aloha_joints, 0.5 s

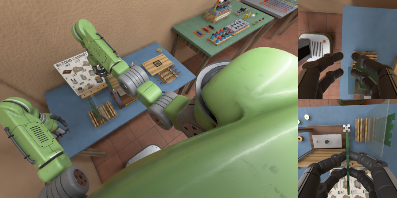R joints -12 38 42 30 125 142 46, 642 -76 1110, -1 1 -100, -1 100 1, 0, tips 18 -6 145, 18 8 145, -18 8 145, -18 -6 145. L joints 8 -30 92 50 122 145 -63, 459 253 1054, 0 0 -100, 100 6 0, 15, tips 18 15 147, 18 -16 147, -18 -15 146, -18 15 146. Torso joints 836. Base. Camera 89 -35 1664, 39 -27 -88, -56 -83 0
[0.146, -0.518, 1.598, 0.869, 2.132, 2.532, -1.100, 0.12, 0.018, 0.015, 0.147, 0.018, -0.016, 0.147, -0.018, -0.015, 0.146, -0.018, 0.015, 0.146, -0.207, 0.656, 0.738, 0.520, 2.185, 2.484, 0.799, 0.00, 0.018, -0.006, 0.145, 0.018, 0.008, 0.145, -0.018, 0.008, 0.145, -0.018, -0.006, 0.145, 0.836, 0.000, 0.000, 0.000]

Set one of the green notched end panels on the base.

[0.146, -0.518, 1.598, 0.869, 2.132, 2.533, -1.100, 0.12, 0.018, 0.015, 0.147, 0.018, -0.016, 0.147, -0.018, -0.015, 0.146, -0.018, 0.016, 0.147, -0.206, 0.637, 0.476, 0.650, 2.376, 2.206, 0.988, 0.00, 0.018, 0.022, 0.127, 0.018, -0.033, 0.114, -0.018, -0.033, 0.114, -0.018, 0.034, 0.114, 0.836, 0.000, 0.000, 0.000]
